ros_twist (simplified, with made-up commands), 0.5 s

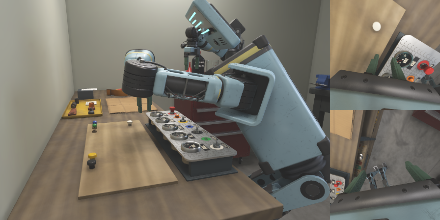R 447 -324 1076, 0 0 -100, -22 -98 0, 110. L 484 191 919, 0 -1 -100, -55 -84 1, 34. Base. Camera -21 1031 1152, 42 -88 -24, -90 -43 0

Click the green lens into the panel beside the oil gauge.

right_twist: {linear: {x: 0.000, y: 0.000, z: 0.000}, angular: {x: 0.00, y: 0.00, z: 0.00}}
right_gripper: {position: 0.110}
left_twist: {linear: {x: 0.256, y: 0.121, z: -0.030}, angular: {x: -0.02, y: -0.01, z: -0.02}}
left_gripper: {position: 0.034}
cmd_vel: {linear: {x: 0.000, y: 0.000}, angular: {z: 0.000}}
